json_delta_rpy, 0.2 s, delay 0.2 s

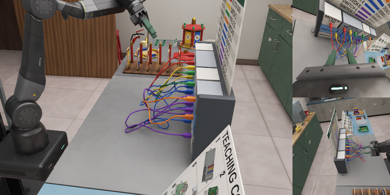R 570 241 292, 61 -45 -65, 0 -82 57, 34. Base. Camera 699 -855 591, -13 87 -48, 99 14 0

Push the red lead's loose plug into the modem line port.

{"done": true}
